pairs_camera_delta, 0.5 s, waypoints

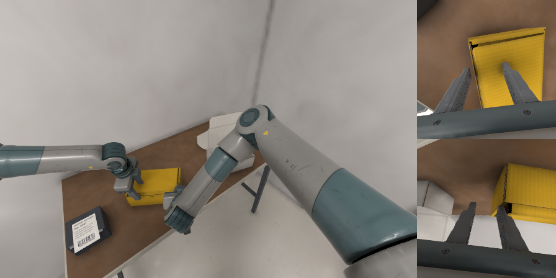R -109 211 727, -10 -5 99, -99 6 -9, 40. L -305 222 707, -2 65 76, -9 -76 64, 60. Base. Camera 704, 0 -79 -61

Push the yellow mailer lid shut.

R: position x=+1 y=+3 z=+2 rotation rx=-0.5 ry=+0.4 rz=-0.5 grip=-1 | L: position x=+1 y=+7 z=+7 rotation rx=-11.9 ry=+0.7 rz=-0.9 grip=-1 | base forward=+0 left=+0 turn_left=+0.0
